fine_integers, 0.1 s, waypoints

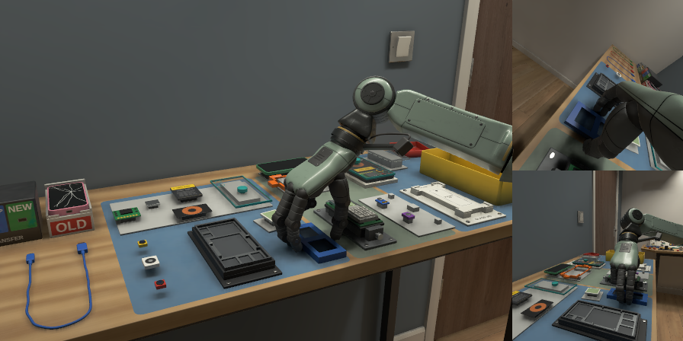R 26 454 20, 0 1 -100, -75 66 1, 65, tips 20 15 149, 31 98 150, 9 98 150, -13 50 71. Base. Camera -693 214 408, 85 42 -33, 44 -90 -1
2616,45409,1962,12952,-28612,-96,6463,1972,1453,14877,3108,9826,14984,863,9825,14999,-1345,4999,7102,0,0,0

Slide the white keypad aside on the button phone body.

2614,45426,4729,12952,-28611,-94,6301,1967,1525,14877,3110,9752,14982,865,9710,14998,-1344,4891,7914,41,0,-2
